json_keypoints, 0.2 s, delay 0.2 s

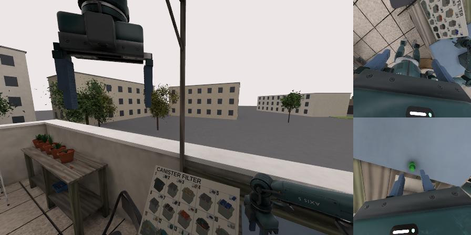R 392 -426 108, 0 0 -100, -97 25 0, 41. L 352 20 607, 0 0 -100, 0 -100 0, 110. Base. Camera 118 -27 607, 95 -29 -14, -29 -96 0
{"right": {"points": [392.6, -425.6, 227.7, 421.7, -433.3, 107.7, 363.2, -417.9, 107.8]}, "left": {"points": [351.7, 20.5, 726.7, 351.9, -44.6, 606.7, 351.9, 85.4, 606.6]}, "base": [0.0, 0.0, 0.000]}

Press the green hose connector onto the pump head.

{"right": {"points": [393.2, -425.5, 171.2, 422.4, -433.2, 51.2, 363.9, -417.8, 51.2]}, "left": {"points": [351.6, 20.5, 726.7, 351.8, -44.6, 606.8, 351.8, 85.4, 606.7]}, "base": [0.0, 0.1, 0.000]}
